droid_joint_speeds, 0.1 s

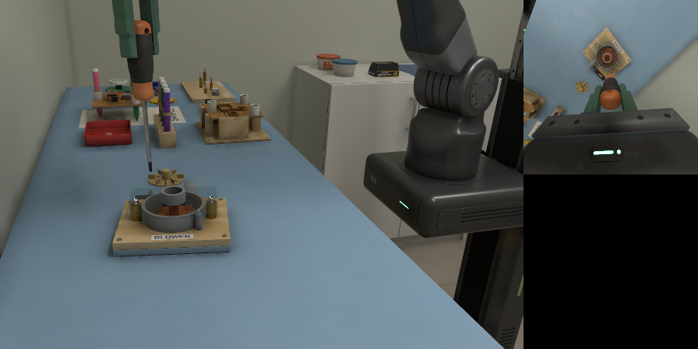R joints -19 43 44 3 94 63, 662 147 1084, -2 4 -100, 70 71 1, 31. Torso joints 409. Base. Camera 682 799 1172, -26 -89 -38, -96 27 3

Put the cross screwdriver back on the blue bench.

[0.31, -0.45, 0.76, 0.50, -0.26, 0.24, 0.81, 0.000, 0.000, 0.000, 0.00]
